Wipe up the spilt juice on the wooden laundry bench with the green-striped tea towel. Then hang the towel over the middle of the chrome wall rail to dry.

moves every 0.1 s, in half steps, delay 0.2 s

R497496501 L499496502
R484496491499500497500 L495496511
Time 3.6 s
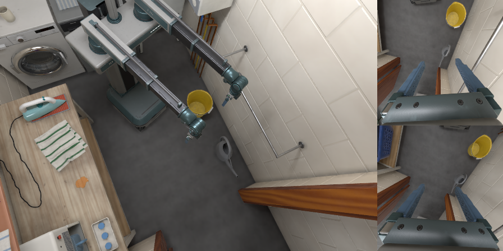C573 R542836333500600500569500573080e524773350 L601836394500600500569500572080e583773412

R461496474497502497497 L488496527499498497500
R435494455494504493500 L478496545495496496500
R413494441493506492495 L472494558494496495500
R401494438491506491500 L469494563496496494500
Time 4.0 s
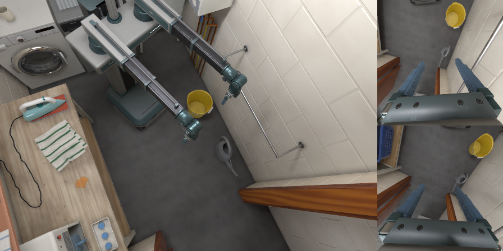C573 R537836328502600499570500572080e520773349 L599836398501600499568500573080e581773415

R395494440489506491493 L469496563496496494500
R393492445489506491500 L469496563496496494500
R391492449491506491500 L469494563496494494500
R392492453491506491500 L469494565495494496500
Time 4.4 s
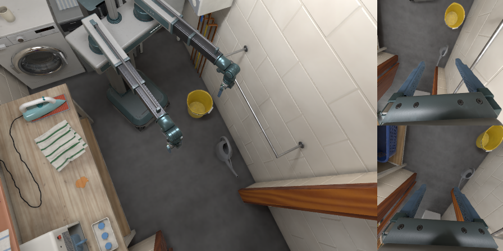C573 R515836315509599491573500569072e498773342 L593836411505600495566500575080e572773430

R390490457489506491496 L472496566495494496500
R387490464487506490500 L475496565496494494500
R384488470488506492497 L477496566496492494500
R384488474488506492500 L480494570495492496500
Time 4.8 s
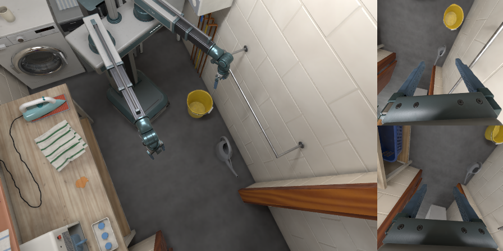C573 R491834305515597483576499565068e473773338 L587836426510599492562500578080e563773445

R385488479489506491500 L484494570497492497500
R382488484489506491500 L488496571498490495500
R382488489488506492495 L489496569498488495500
R382486493490504493500 L490496572497488497500
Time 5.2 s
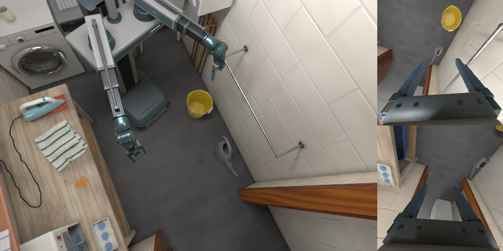C573 R465832300521594475578499562065e448773339 L583835440514599490557500582080e555773460

R383486498490504493497 L494496572499488497500
R393486504490504493500 L495496566499490497500
R408488509492502494500 L496496557499490497500
R419490510493502497497 L497496551499490497500
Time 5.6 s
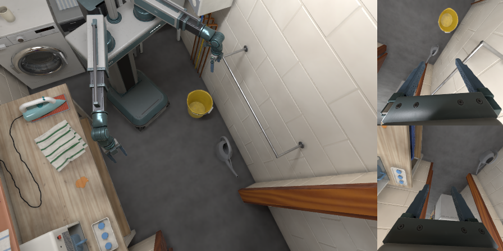C573 R439830298526591466580499559057e424773344 L582835456517598490550500587080e550773474

R413490513493502497500 L496496553499490497500
R397488519492500494497 L494496563499488497500
R387486528492500494500 L490496570501486498500
R386486534492500494497 L489496568501486498500
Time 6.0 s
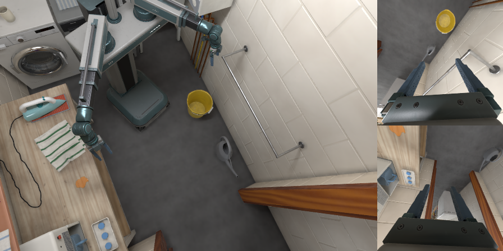C573 R420828301529587461581500559051e406773350 L581834467520597490543501590080e547773484

R388486540492498494500 L491496555499490497500
R390488545493498497496 L493498541499492497500
R393488553493498497500 L493498525
R399488558494498495500 L498498510
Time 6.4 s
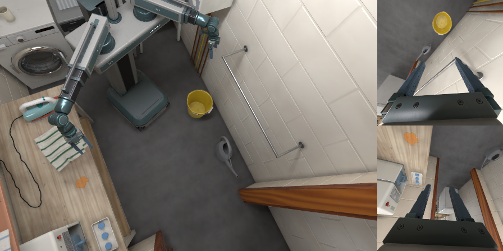C573 R395825309533583456580500560044e383773359 L580834480523597491535501594080e543773494

R406488563494498495500
R416488565494498495496
R433490557495498496500
R451492546496498498500
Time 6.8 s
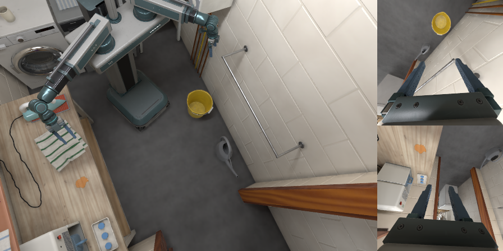C573 R373823322537579452579500561040e364773372 L579834482523597492533500594080e541773496

R472494529
hold
R499498502
hold
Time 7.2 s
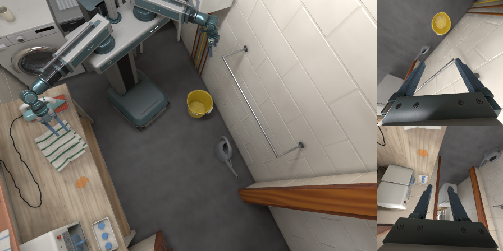C573 R364822331539577450578500562040e354773382 L579834483523597492533500594080e541773496

R500498500500500500500
R500500500 L499500502
R499504502 L499506502
R501512503e500514500 L501512503e501514498
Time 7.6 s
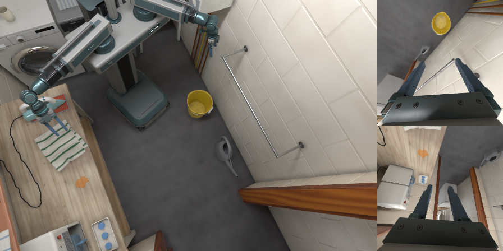C573 R364822330539578451578500562040e354773382 L579834482523597492533500594080e541773496

R501520503e500522500 L501520503e501522498
R500526500e500528500 L499528502e501528498
R500532500e500536500 L500534500e501536498
R499540502e501540498 L500540500e503540499
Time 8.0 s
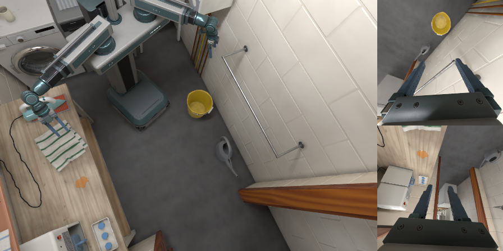C573 R364826331539578451578500562040e354776382 L579838483523597492533500594080e541776496

R499546502e501542498 L501546503e503542499
R502550501e502544495 L499552502e505544498
R502554501e504544495 L500554500e506544496
R499552502e502542496 L500554500e505542498
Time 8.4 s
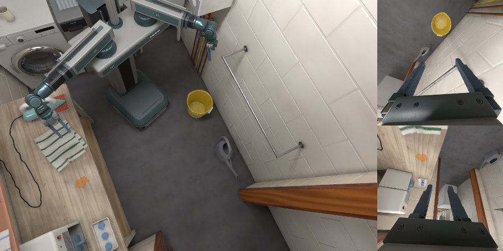C573 R364835331539578451578500562040e354785382 L579847483523597492533500594080e541785496

R499550502e501542498 L499554502e503542499
R499546502e500542500 L499552502e501542498
R499548502e500544500 L501554503e503544499
R499548502e501542498 L501554503e503542499
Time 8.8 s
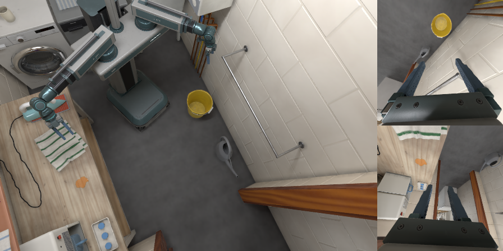C573 R364846330538579452578500562040e354795381 L579857482522597492533500594080e542795496

R499548502e501542498 L499554502e501542498
R499548502e501542498 L500554500e501542498
R499548502e501542498 L500554500e501542498
R500550500e501542498 L499554502e501542498
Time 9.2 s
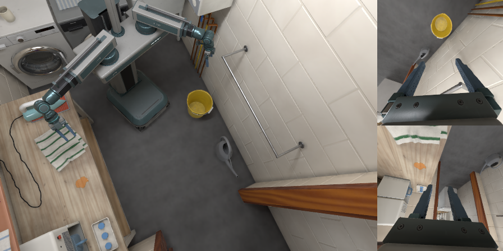C573 R364856331538579452578500562040e354805381 L579867483522597492533500594080e542805496

R500550500e501544498 L499554502e501544498
R501550503e501542498 L501554503e503542499
R501550503e501544498 L502556501e503544499
R499546502e500542500 L500552500e501542498
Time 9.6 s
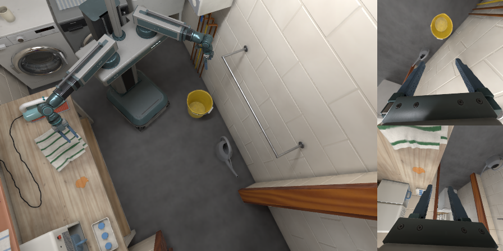C573 R364866330538579452578500562040e354815381 L579877483522597492533500594080e542815496

R500546500e498542499 L500552500e500542500
R500548500e501544498 L499552502e501544498
R500548500e501544498 L499554502e503544499
R499548502e500544500 L499552502e501544498
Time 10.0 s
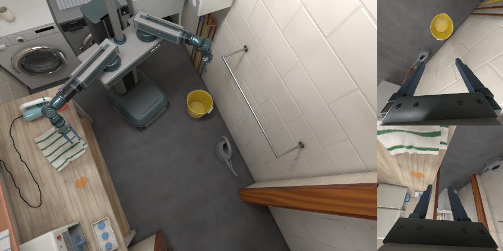C573 R364875330538579452578500562040e354825381 L579887482522597492533500594080e542825496

R499550502e501542498 L501554503e503542499
R501548503e501544498 L502554501e503544499
R501548503e501542498 L500554500e503542499
R499550502e501542498 L499554502e501542498
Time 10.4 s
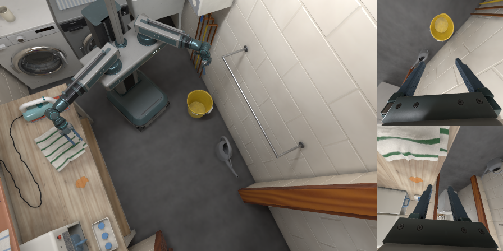C573 R364886330538579452578500562040e354835381 L579897483522597492533500594080e542835496

R500548500e499542497 L499554502e501542498
R500550500e501544498 L500554500e503544499
R499548502e501542498 L500554500e501542498
R499548502e500542500 L499554502e503542499
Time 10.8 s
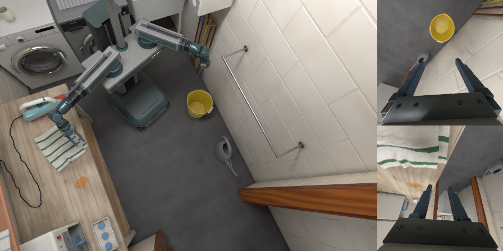C573 R364896331538579452578500562040e354845381 L579907483522597492533500594080e542845496

R499546502e500542500 L499552502e500542500
R500544500e500544500 L502550501e500544500
R500540500e499542502 L502544501e498542499
R499532502e498538504 L499536502e496538500
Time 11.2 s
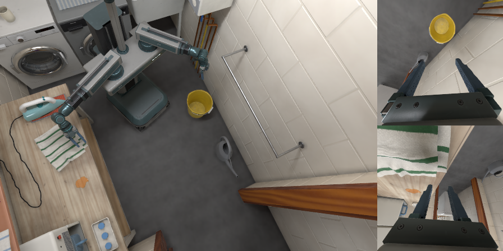C573 R364905331538579451578500562040e354855381 L579917483522597492533500594080e542855496

R501524503e499528502 L499526502e498528499
R502514501e500516500 L500516500e501516498
R500506500e501508498 L500508500e501508498
hold
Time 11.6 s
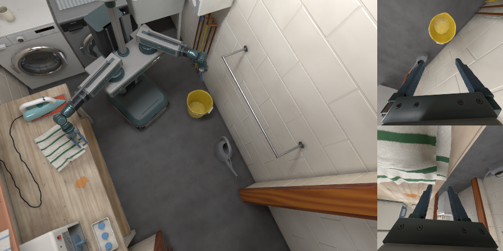C573 R364912331539578450578500562040e354863382 L579924483523597492533500594080e541863496

hold
R493498486
R485498469
R479498458
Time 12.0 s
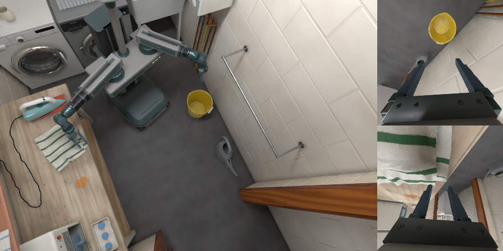C573 R364913330539578450578500562040e354864382 L579925483523597492533500594080e541864496

R477498453
R480498461
R486498472
R493496486
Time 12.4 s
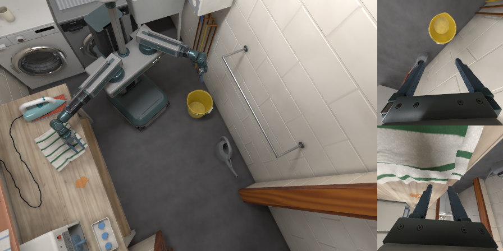C573 R359913321539578451578500562040e350864373 L579925482523597492533500594080e541864496

hold
hold
hold
hold
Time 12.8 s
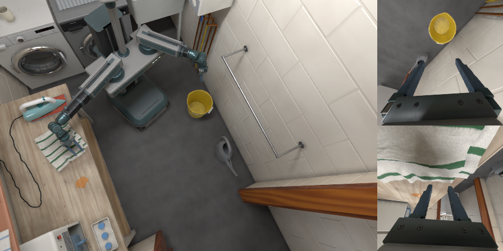C573 R358913318539578451578500562040e347864369 L579925482523597492533500594080e541864496

hold
hold
hold
R501500503502498501500
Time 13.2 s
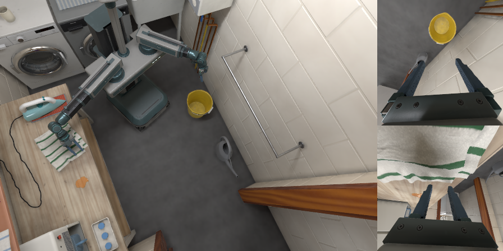C573 R358913318539578450578500562040e347864370 L579925482523597492533500594080e541864496

R502502501504496502500
R503504497505496504500
R503506497505496504500
R503506497505494504500
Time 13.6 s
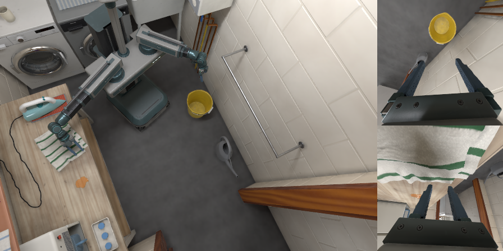C573 R358914318539579452577500563040e347864369 L579925482523597492533500594080e541864496

R503506497505492504500
R503508497506494505500
R503508497506494505500
R503508497506494507500
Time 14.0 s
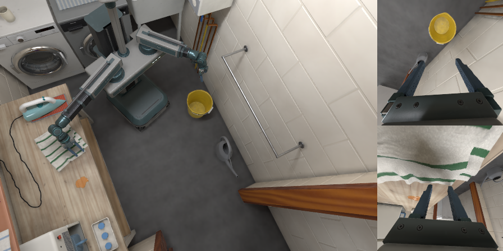C573 R359916317539582457574500567040e348864365 L579925482523597492533500594080e541864496

R503508499506496507500
R502506501506498505500
R500506500506500505500
R500506500506500507500
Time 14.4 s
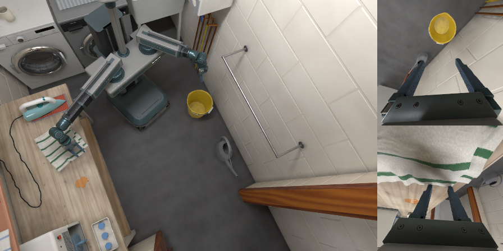C573 R360918316536585463572500569040e350864361 L579925482523597492533500594080e541864496

R499508502506500507500
R499508502507500508500
R500498500499500497500
hold
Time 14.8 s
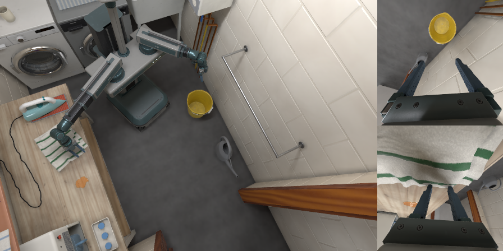C573 R360919316533588466572500569040e351864359 L579925483523597492533500594080e541864496

hold
R502498501
hold
hold
